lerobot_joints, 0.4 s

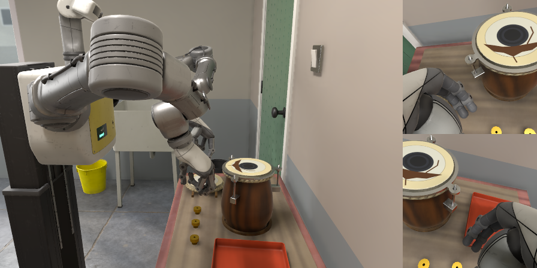R joints 97 69 -98 135 -110 61 -63, 424 -142 211, -23 34 -91, 90 -28 -33, 43, tips 14 21 134, 26 80 135, 7 80 135, -11 43 71. L joints 93 53 -86 129 -106 76 -48, 426 58 219, -22 -37 -90, -83 -41 37, 43, tips 14 -21 134, 25 -80 135, 7 -81 135, -11 -44 71. Torso joints 696. Base. Camera 481 -928 595, -4 96 -28, 100 4 -1
{"right_j1.pos": 96.9, "right_j2.pos": 68.9, "right_j3.pos": -98.2, "right_j4.pos": 134.9, "right_j5.pos": -109.6, "right_j6.pos": 61.1, "right_j7.pos": -63.1, "right_grip.pos": 41, "right_thumb_x.pos": 13.8, "right_thumb_y.pos": 21.4, "right_thumb_z.pos": 134.3, "right_index_x.pos": 26.1, "right_index_y.pos": 80.3, "right_index_z.pos": 135.1, "right_middle_x.pos": 7.2, "right_middle_y.pos": 80.4, "right_middle_z.pos": 135.0, "right_ring_x.pos": -10.6, "right_ring_y.pos": 43.5, "right_ring_z.pos": 71.0, "left_j1.pos": 92.6, "left_j2.pos": 52.5, "left_j3.pos": -85.6, "left_j4.pos": 129.4, "left_j5.pos": -105.9, "left_j6.pos": 75.9, "left_j7.pos": -47.6, "left_grip.pos": 41, "left_thumb_x.pos": 13.8, "left_thumb_y.pos": -21.2, "left_thumb_z.pos": 133.8, "left_index_x.pos": 25.5, "left_index_y.pos": -80.3, "left_index_z.pos": 135.4, "left_middle_x.pos": 7.0, "left_middle_y.pos": -80.5, "left_middle_z.pos": 135.2, "left_ring_x.pos": -10.8, "left_ring_y.pos": -43.6, "left_ring_z.pos": 70.8, "t1.pos": 696.0, "forward.pos": 0.0, "left.pos": 0.0, "turn_left.pos": 0.0}

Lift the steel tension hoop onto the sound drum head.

{"right_j1.pos": 98.0, "right_j2.pos": 71.7, "right_j3.pos": -96.0, "right_j4.pos": 129.8, "right_j5.pos": -96.5, "right_j6.pos": 62.3, "right_j7.pos": -58.8, "right_grip.pos": 41, "right_thumb_x.pos": 14.1, "right_thumb_y.pos": 21.3, "right_thumb_z.pos": 134.3, "right_index_x.pos": 26.0, "right_index_y.pos": 80.4, "right_index_z.pos": 135.1, "right_middle_x.pos": 7.2, "right_middle_y.pos": 80.4, "right_middle_z.pos": 135.0, "right_ring_x.pos": -10.6, "right_ring_y.pos": 43.5, "right_ring_z.pos": 71.1, "left_j1.pos": 91.8, "left_j2.pos": 57.8, "left_j3.pos": -83.2, "left_j4.pos": 124.0, "left_j5.pos": -95.6, "left_j6.pos": 74.4, "left_j7.pos": -44.3, "left_grip.pos": 42, "left_thumb_x.pos": 13.9, "left_thumb_y.pos": -21.0, "left_thumb_z.pos": 133.9, "left_index_x.pos": 25.4, "left_index_y.pos": -80.4, "left_index_z.pos": 135.4, "left_middle_x.pos": 7.0, "left_middle_y.pos": -80.6, "left_middle_z.pos": 135.2, "left_ring_x.pos": -10.8, "left_ring_y.pos": -43.6, "left_ring_z.pos": 70.9, "t1.pos": 696.6, "forward.pos": 0.0, "left.pos": 0.0, "turn_left.pos": 0.0}
